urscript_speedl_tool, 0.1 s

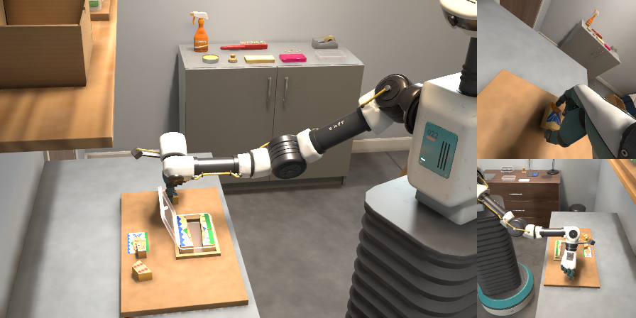R -169 906 1437, 0 100 -7, -2 7 100, 35, tips 15 13 124, 15 81 126, 6 43 74, -10 40 66, -21 39 59. Base. Camera 952, 2 48 88, 100 -4 0

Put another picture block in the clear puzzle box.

speedl(in_tool([0.000, 0.000, 0.000, 0.00, 0.00, 0.00]), a=5)
rq_move(181)
set_thumb([0.000, 0.025, 0.000])
set_index([0.000, -0.026, 0.000])
set_middle([0.000, 0.000, 0.000])
set_ring([0.000, 0.000, 0.000])
set_little([0.000, 0.000, 0.000])
set_base([0.000, 0.000, 0.00])
